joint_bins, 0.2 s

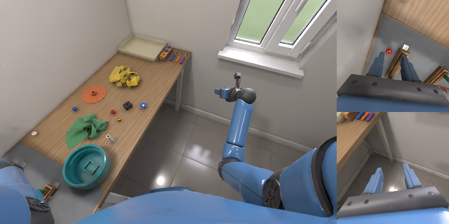R joints 24 14 104 22 -74 155, 636 -376 115, 76 5 -64, 6 -100 -1, 50. L joints 61 49 62 1 -111 103, 375 748 129, 1 -1 -100, -27 -96 1, 42. Torso joints 677. Base. Camera 101 -7 731, 56 -6 -83, -11 -99 0

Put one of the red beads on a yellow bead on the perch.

128 128 128 128 128 128 137 128 132 121 126 131 100 114 128 128 128 128
